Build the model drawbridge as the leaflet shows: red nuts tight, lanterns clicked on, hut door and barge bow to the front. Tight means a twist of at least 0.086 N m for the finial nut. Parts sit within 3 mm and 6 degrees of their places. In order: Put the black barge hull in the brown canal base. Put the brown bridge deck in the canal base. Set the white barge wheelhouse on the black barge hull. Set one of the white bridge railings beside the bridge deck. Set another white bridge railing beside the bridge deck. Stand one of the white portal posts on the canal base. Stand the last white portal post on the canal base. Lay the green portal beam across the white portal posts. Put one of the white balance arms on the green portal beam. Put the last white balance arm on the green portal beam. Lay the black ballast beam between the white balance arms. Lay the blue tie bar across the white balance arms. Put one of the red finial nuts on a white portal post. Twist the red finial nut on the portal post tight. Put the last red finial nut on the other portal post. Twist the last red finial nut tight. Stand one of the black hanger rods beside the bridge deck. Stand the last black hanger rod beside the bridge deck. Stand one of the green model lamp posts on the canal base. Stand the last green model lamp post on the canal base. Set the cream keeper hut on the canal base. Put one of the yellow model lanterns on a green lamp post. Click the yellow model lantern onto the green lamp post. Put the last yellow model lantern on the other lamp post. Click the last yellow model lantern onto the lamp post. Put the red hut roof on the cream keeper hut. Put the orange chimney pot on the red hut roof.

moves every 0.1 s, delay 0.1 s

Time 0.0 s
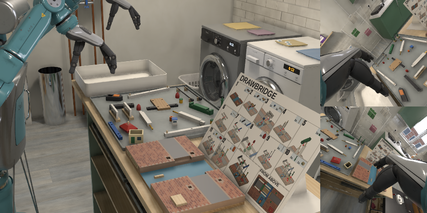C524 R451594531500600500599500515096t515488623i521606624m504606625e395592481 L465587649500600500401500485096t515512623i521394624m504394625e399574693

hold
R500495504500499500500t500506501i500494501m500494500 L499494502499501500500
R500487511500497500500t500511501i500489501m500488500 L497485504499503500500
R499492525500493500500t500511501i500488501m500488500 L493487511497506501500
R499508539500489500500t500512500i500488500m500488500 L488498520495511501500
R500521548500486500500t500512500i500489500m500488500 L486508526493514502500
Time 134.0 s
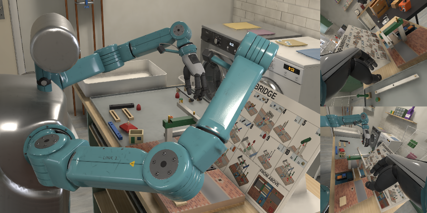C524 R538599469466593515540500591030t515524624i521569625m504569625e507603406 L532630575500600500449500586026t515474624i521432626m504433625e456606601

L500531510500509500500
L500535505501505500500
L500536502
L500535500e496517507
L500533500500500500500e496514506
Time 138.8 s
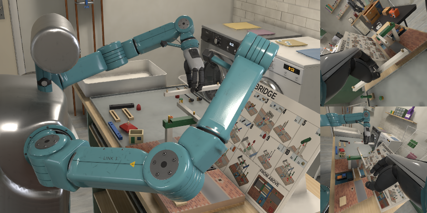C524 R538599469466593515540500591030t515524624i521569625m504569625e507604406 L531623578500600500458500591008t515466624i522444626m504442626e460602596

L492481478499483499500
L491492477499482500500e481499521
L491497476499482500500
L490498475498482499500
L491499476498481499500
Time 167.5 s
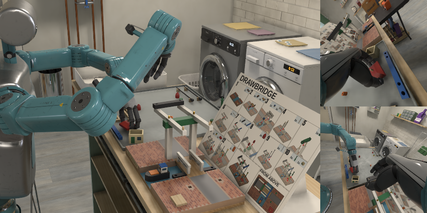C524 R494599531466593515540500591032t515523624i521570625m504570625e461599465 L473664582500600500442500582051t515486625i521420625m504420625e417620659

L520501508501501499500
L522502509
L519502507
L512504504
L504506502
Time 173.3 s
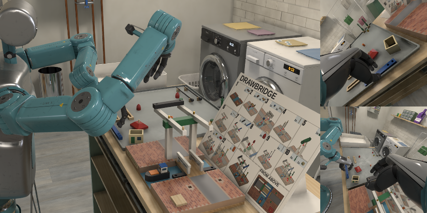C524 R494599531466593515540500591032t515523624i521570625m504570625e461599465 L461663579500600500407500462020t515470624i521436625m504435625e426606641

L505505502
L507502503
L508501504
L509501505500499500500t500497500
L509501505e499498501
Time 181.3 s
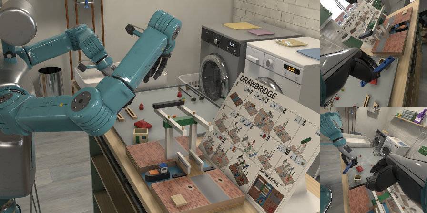C524 R494599531466593515540500591032t515523624i521570625m504570625e461599465 L468638571502600499405502532010t516465624i522441625m503441625e420598649

L500483489499519500500
L499483489499519499500
L499483489500519499500
L500482490500519500500
L500482490499519500500
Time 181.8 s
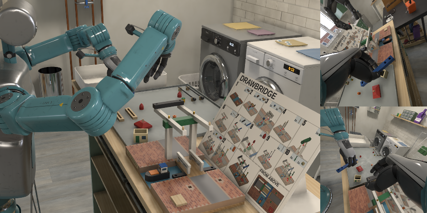C524 R494599531466593515540500591032t515523624i521570625m504570625e461599465 L468628565502600498423503564010t515465624i522441625m503441625e421598647

L500483490499519499500
L500483490500519499500e505497487
L499483489500519500500
L499483490500518500500
L500486492500516499500
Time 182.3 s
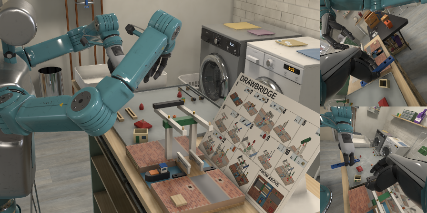C524 R494599531466593515540500591032t515523624i521570625m504570625e461599465 L468618560501600497451504587010t516465624i522441625m503441625e424598641

L500490494500512499500
L500494496500506500500
L500498499
hold
hold
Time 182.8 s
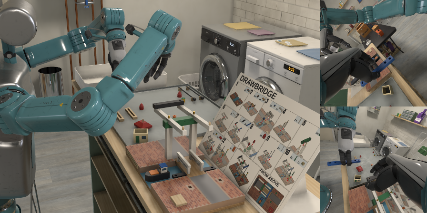C524 R494599531466593515540500591032t515523624i521570625m504570625e461599465 L467614557501600496467504594010t516465624i522441625m503441625e426597635

B501497500
B505490500
B509481500
B514471500
B518462500
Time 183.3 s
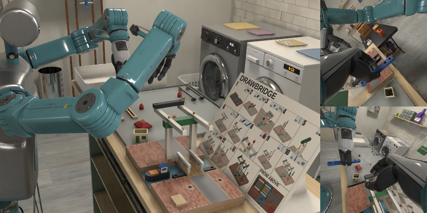C524 R499599526466593515540500591032t515523624i521570625m504570625e464599461 L472614553501600496467504594010t516465624i522441625m503441625e429597632

B521455500
B524450500
B526446500
B527443501
B528442501
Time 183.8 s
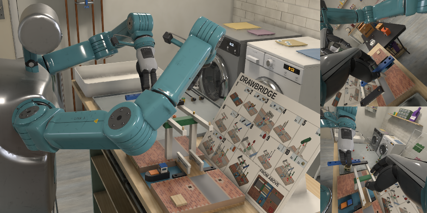C524 R521599505466593515540500591032t515523624i521570625m504570625e485599442 L494614532501600496467504594010t516465624i522441625m503441625e450597612

B527444500
B525447500
B523451500
B520457500
R500500501 B517465500
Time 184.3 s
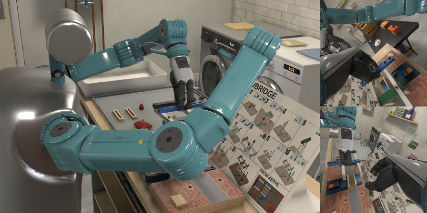C524 R545599482466593515540500592032t515523624i521570625m504570625e510599418 L518614508501600497467504594010t516465624i522441625m503441625e474597589

B513474500
B508483500
B504492500
hold
hold
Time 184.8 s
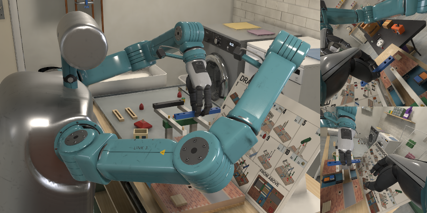C524 R554599474466593516540500592032t515523624i521570625m504570625e520599408 L527614500501600497467504594010t516465624i522441625m503441625e485597579

hold
hold
hold
hold
L500506503
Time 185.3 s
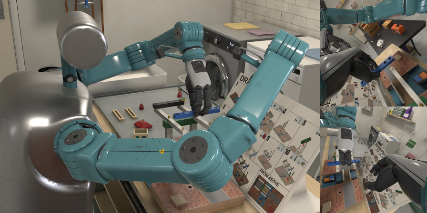C524 R554599475466593515540500592032t515523624i521570625m504570625e520599409 L527614501501600496467504594010t516465624i522441625m503441625e485597579

L501512505t500484495i498512496m501506498
L501512504
L500509501
L500507500
L500506500t502483494i500510496
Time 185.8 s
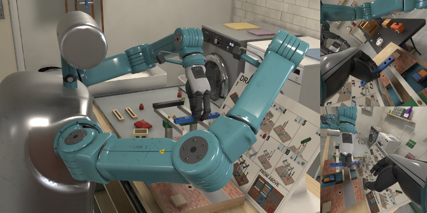C524 R554599475466593515540500592032t515523624i521570625m504570625e520599408 L527619502501600496467504594010t514466624i520441625m504441625e485601581

L500504500
hold
hold
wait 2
L500500499501498500500
L499500499502497500500
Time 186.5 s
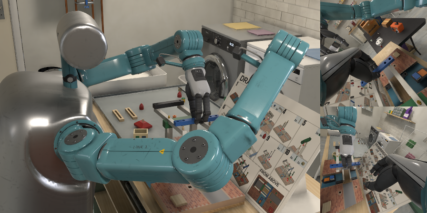C524 R554599475466593515540500592032t515523624i521570625m504570625e520599408 L527620502501600496467504594010t515466624i520441625m504441625e485602582

L499501499502498500500
L500502499
L500504500
L500506500
L500506500
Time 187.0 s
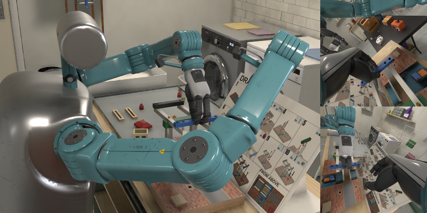C524 R554599475466593515540500592032t515523624i521570625m504570625e520599408 L527621502501600499464502593010t515466624i520441625m504441625e485601581

L501506500
L501507499
L500507499
L500506499
L500505500
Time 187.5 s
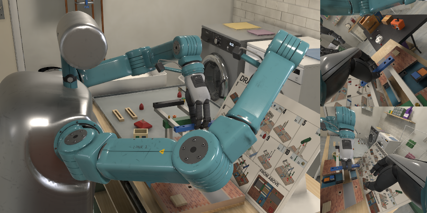C524 R554599475466593515540500592032t515523624i521570625m504570625e520599408 L527624501501600499464502593010t515466624i520441625m504441625e485603582

L500503500
hold
hold
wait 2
L500500500500501500500
L501500500t501488496i500508497m500505498
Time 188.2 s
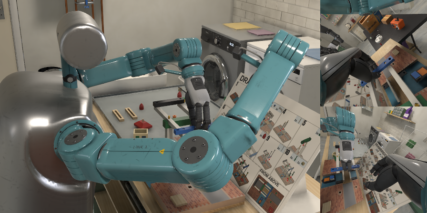C524 R554599475466593515540500592032t515523624i521570625m504570625e520599408 L527626501501600499464502593010t515466624i520441625m504441625e486604582

L501500500500501500500t500496499i500503499m500502499
Lt500501500i500499500m500499500
Lt500501500i500499500m500498500
Lt500501500i500498500m500498500
Lt500502500i500498500m500498500
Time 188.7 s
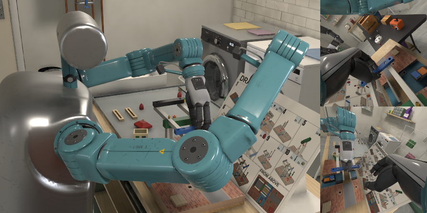C524 R554599475466593515540500592032t515523624i521570625m504570625e520599408 L527626501501600499465502594014t515468624i520439625m504439625e486604582

Lt500503500i500497500m500497500
Li500498500
Li500499500m500498500
hold
L500498500t501503500i501497500m500497500
L500488500t501504500i501496500m500497500
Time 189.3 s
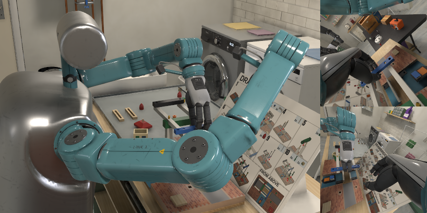C524 R554599475466593515540500592032t515523624i521570625m504570625e520599408 L527626501501600499465502594020t514470624i520436625m504436625e486604582

L500476500m500497500
L500463501500499500500e497476491
L500456505500497500500t500498500i500501500m500501500e494473493
L499468518500492500500t500495499m500502499e492479506
L499485532500486501500t500498500m500502500e487489525
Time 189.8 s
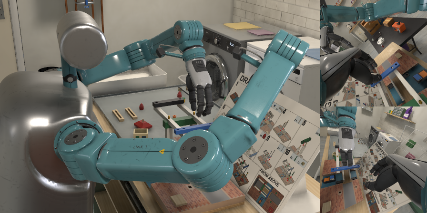C524 R554599475466593515540500592032t515523624i521570625m504570625e520599408 L528611502501600499463502593027t515474624i521433625m504432625e484595579

L499499540500482500500t500497500i500501500m500501500e486498534
L499506541500481500500t500494499i500503500m500502500e484502536
L499510540500482500500t500501500i500500501m501500500
L498510540500482501500m500499500
L499510541500482501500i500499500m500499500
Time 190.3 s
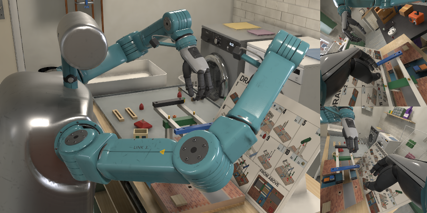C524 R554599475466593515540500592032t515523624i521570625m504570625e520599409 L527610522502600499436502577018t515468624i521435625m504435625e477594596

L500510541500481500500
L499510540501481500500
L498510540501482501500
L499510540500482501500
L499510540500482500500e478502520
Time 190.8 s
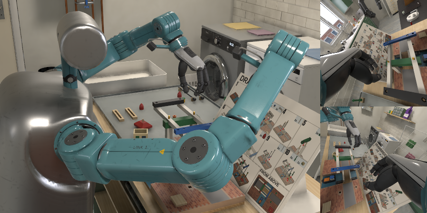C524 R554599475466593515540500592032t515523624i521570625m504570625e520599409 L527615544501600499414501550023t515472624i521434625m504434625e466597611

L499510540500482500500
L499509540500481500500
L499510540500481501500
L499510540501482501500
L499510540501482500500
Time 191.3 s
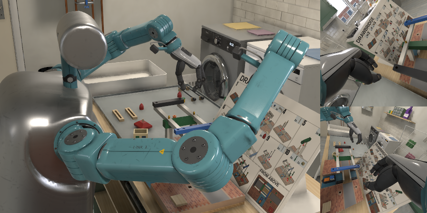C524 R554599475466593515540500592032t515523624i521570625m504570625e520599408 L527621567501600499402501517023t515472624i521434625m504434625e455599620

L499510541500481500500
L499510541500481500500e484503509
L499510540500482500500e484502508
L499509540501482500500
L499510540501482501500
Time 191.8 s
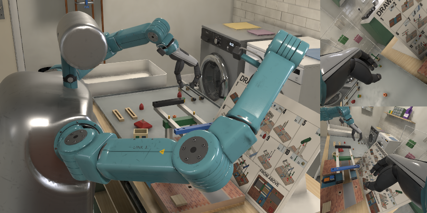C524 R554599475466593515540500592032t515523624i521570625m504570625e520599408 L527626589501600499402501482023t515472624i521434625m504434625e446602626

L499510540500481501500
L499510540500481500500
L499510540500482500500
L499510540500482500500
L499510540501481500500e496502502
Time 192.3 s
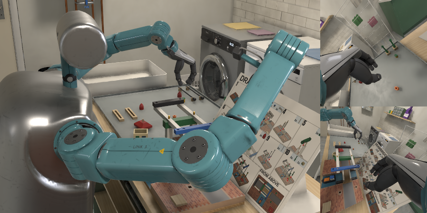C524 R554599475466593515540500592032t515523624i521570625m504570625e520599408 L527631611500600499414500450023t515472624i521434625m504434625e442605629

L499510540501481500500e497499501
L499509541501482500500e498502501
L499509541500482500500
L499510540500481500500
L499510540501481500500
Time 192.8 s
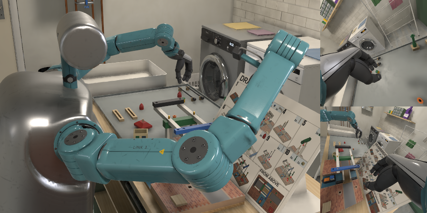C524 R554599475466593515540500592032t515523624i521570625m504570625e520599408 L526637633500600499436500423023t515472624i521434625m504434625e441606629

L499510540501482500500
L500510539500482500500
L500510540500482500500
L499510539501482500500e515498493
L499515536501484500500e516501493
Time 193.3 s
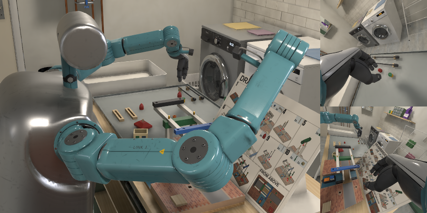C524 R554599475466593515540500592032t515523624i521570625m504570625e520599409 L526642655500600499467499406023t515472624i521434625m504434625e446608628

L499520529501486500500
L500528517501492500500
L501530507501497500500
L500526502
L500519500
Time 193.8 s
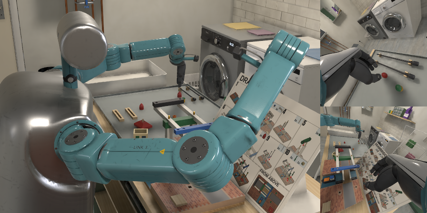C524 R554599475466593515540500592032t515523624i521570625m504570625e520599408 L526654668499600499487499401023t515472624i521434625m504434625e452612625

L500510499
hold
L501500500
hold
hold
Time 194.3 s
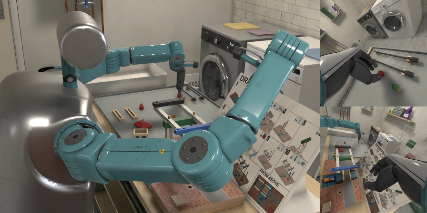C524 R554599475466593515540500592032t515523624i521570625m504570625e520599408 L526660668500600500487500401023t515472624i521434625m504434625e452615625

hold
L500508500
L500516499500500499500
L500517500
L500512500
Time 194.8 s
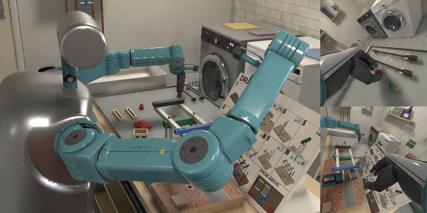C524 R554599475466593515540500592032t515523624i521570625m504570625e520599408 L526664668500600500487500401023t515472624i521434625m504434625e451617626

L500506500
hold
L500500500
Lt500496500i500505500m500505500
hold
Lt500496500i500505500m500505500
